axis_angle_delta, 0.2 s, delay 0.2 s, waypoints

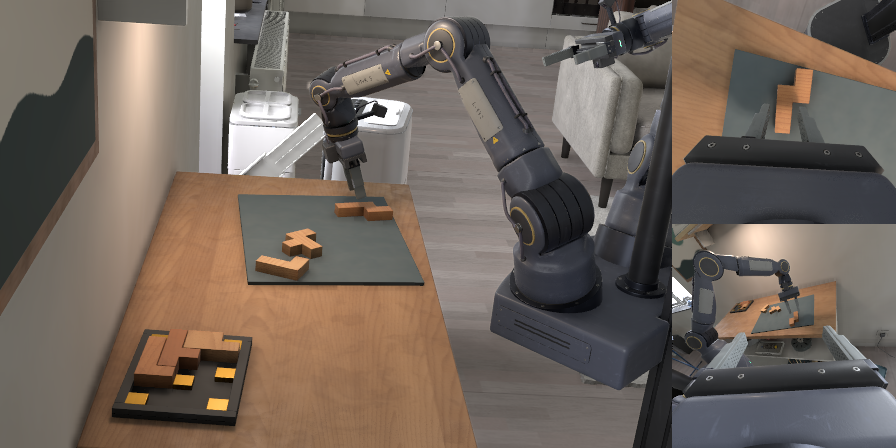R 366 -289 1132, 35 90 -27, 86 -42 -28, 110. L 550 138 875, -15 -27 -95, -87 50 0, 40. Base. Camera -722 1600 1597, 62 -69 -38, -72 -69 7

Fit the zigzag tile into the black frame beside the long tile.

right position: 0.0 0.0 0.0; rotation: -0.35 -0.93 -0.08 0.1
left position: 0.0 0.1 -0.6
base: 0.0 0.0 0.0
